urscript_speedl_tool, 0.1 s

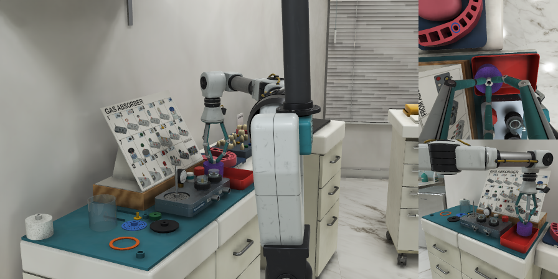R 9 573 1987, 0 100 -1, 50 -1 -87, 13, tips 0 -12 198, 13 7 199, -10 7 199. Base. Camera 665, 0 24 97, 100 1 0

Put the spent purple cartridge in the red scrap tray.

speedl(in_tool([-0.009, 0.000, 0.040, 0.00, 0.00, 0.00]), a=5)
rq_move(237)
set_thumb([0.000, 0.000, 0.000])
set_index([0.000, 0.000, 0.000])
set_middle([0.000, 0.000, 0.000])
set_base([0.000, 0.000, 0.00])
